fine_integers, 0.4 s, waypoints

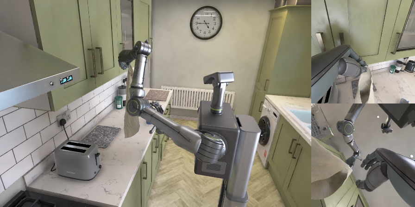R 511 -294 1273, 66 0 75, -62 57 55, 48, tips 18 22 148, 25 89 149, 4 88 149, -15 89 144, -33 91 130. L 637 -218 1597, 20 -64 -74, -96 0 -26, 0, tips 20 -57 147, 27 -66 151, 3 -57 148, -15 -57 145, -33 -60 130. Camera 172 999 1828, 20 -91 -37, -97 -22 2
51057,-29432,127269,3519,6618,9215,4821,1773,2247,14795,2498,8857,14922,449,8838,14877,-1499,8924,14441,-3293,9149,13009,63721,-21811,159713,17951,-19859,9404,0,2003,-5689,14694,2687,-6598,15128,261,-5691,14763,-1470,-5745,14485,-3327,-5999,13013

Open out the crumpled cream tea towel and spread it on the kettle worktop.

51043,-29195,127284,3517,6617,9218,4807,1791,2223,14769,2514,8926,14862,448,8833,14881,-1505,8967,14428,-3287,9168,13009,63684,-21555,159826,17961,-19852,9387,0,2555,-10068,11898,2176,-3158,13497,637,-4647,14182,-1473,-5774,14498,-3313,-6028,13012
